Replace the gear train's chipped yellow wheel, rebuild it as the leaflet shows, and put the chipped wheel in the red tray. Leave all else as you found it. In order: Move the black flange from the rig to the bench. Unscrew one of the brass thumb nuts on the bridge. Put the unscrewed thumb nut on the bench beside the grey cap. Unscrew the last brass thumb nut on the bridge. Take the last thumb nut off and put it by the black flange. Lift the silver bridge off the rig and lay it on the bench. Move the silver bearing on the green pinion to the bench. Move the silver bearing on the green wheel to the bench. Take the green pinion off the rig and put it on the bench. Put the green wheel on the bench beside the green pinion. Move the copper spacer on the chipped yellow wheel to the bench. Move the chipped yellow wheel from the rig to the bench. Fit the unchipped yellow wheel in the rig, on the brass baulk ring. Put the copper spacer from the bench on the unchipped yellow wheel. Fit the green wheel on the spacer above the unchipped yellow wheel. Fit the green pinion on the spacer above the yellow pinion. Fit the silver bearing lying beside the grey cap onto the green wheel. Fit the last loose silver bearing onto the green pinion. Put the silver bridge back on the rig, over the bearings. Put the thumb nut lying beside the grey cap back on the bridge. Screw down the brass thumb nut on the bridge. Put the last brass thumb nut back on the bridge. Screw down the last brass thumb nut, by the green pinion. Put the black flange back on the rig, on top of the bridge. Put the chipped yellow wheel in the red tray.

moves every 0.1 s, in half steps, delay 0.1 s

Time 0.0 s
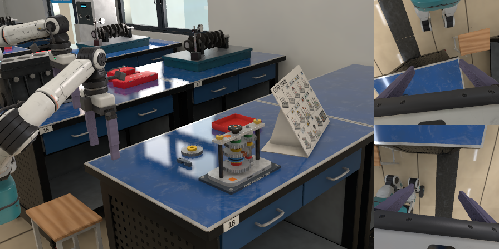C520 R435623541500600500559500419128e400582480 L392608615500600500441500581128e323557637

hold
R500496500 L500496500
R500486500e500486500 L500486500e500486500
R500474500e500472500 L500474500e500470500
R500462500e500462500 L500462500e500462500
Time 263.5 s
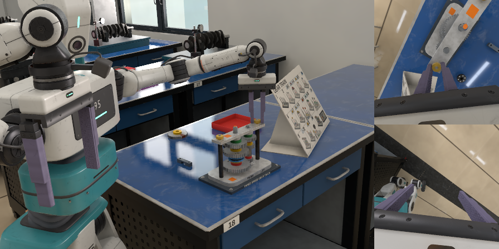C520 R448586420500600500466500406128e377545414 L556639629500600501406500535024e486592647

L499500496498616502500e500490502
L497500495500618502500
L497500495500618500500
L497500495500608502512
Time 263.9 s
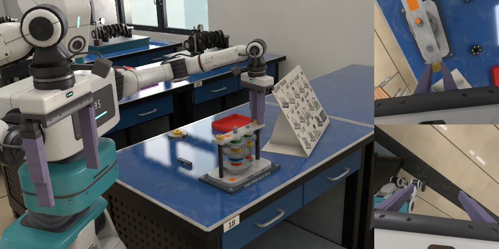C520 R448586420500600500466500406128e377545414 L557639629501600500468500595024e486591648

L496500497500566502500
L496500497500512502500
L498500498500452502500
L498500498500404500500
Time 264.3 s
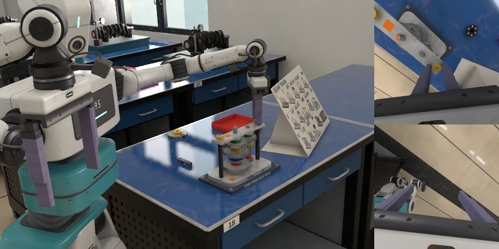C520 R447586419500600500466500406128e377545414 L556639628500600500481500598036e486591647

L500500500500386500500
L500500502500384500500
L500500500500384500500
L500500500500382500500
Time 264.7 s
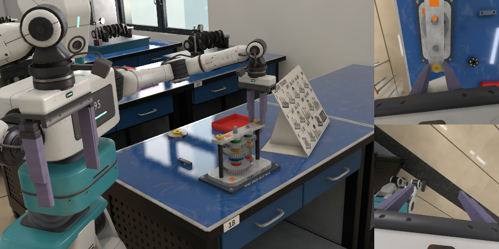C520 R448586419500600500466500406128e377545414 L556639628500600500418500557036e486591647

L500500500500382500500
L500500500500384500500
L500500500500384500500
L500500500500384498500
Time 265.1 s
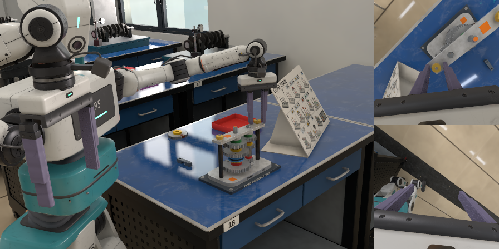C520 R448586419500600500466500406128e377545414 L556639628500600500404500471036e487592647

L500500500500384498500
L500500500500382500500
L500500500500382500500
L500500500500384500500e498498502
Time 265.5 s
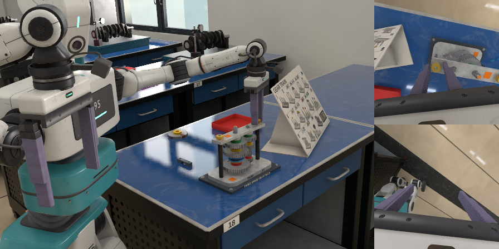C520 R448586419500600500466500406128e377545414 L556639628500600500463500407036e487593647

L500500500500384500500
L500500500500384500500
L500502500500384500500
L502500500500384498500
